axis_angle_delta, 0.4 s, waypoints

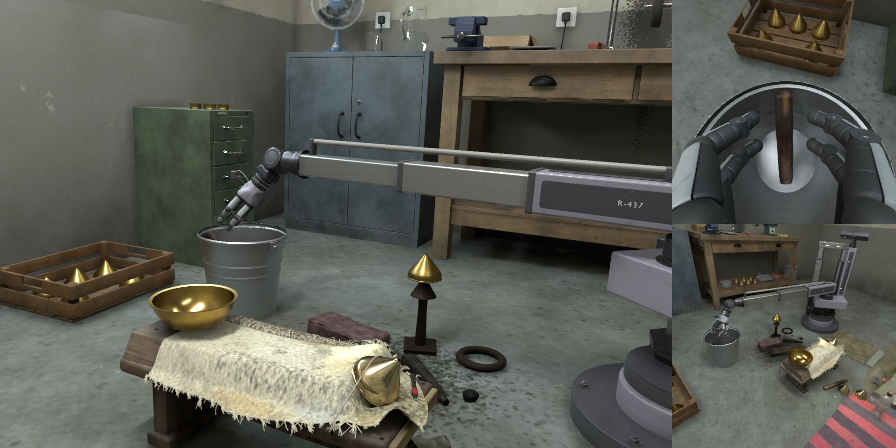R 859 -931 293, 57 -26 -78, -41 -91 0, 52, tips 19 -34 146, 18 34 146, -18 35 147, -18 -34 147. Camera 1055 792 662, -29 -93 -21, -96 29 3

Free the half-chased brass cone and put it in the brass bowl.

position: 0.0 0.0 4.8; gripper: 5.3; thumb: 0.0 0.0 0.0; index: 0.0 0.0 0.0; middle: 0.0 0.0 0.0; ring: 0.0 0.1 0.0
